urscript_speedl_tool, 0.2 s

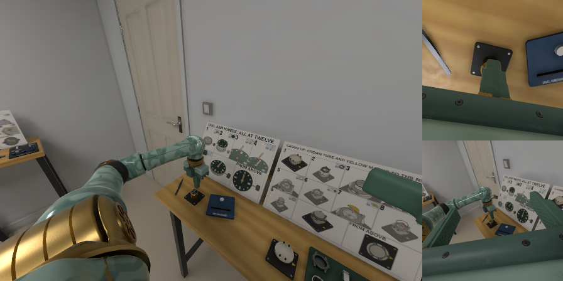R 188 77 101, -36 7 93, 93 1 36, 110. L -66 468 504, 0 100 -1, 79 -1 -62, 0. Base. Camera 1407, 0 43 90, 100 0 0

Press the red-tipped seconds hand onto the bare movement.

speedl(in_tool([0.000, 0.000, 0.000, 0.00, 0.00, 0.00]), a=5) # right
rq_move(0) # right
speedl(in_tool([0.000, 0.000, 0.000, 0.00, 0.00, 0.00]), a=5) # left
rq_move(248) # left
set_base([0.000, 0.000, 0.00])
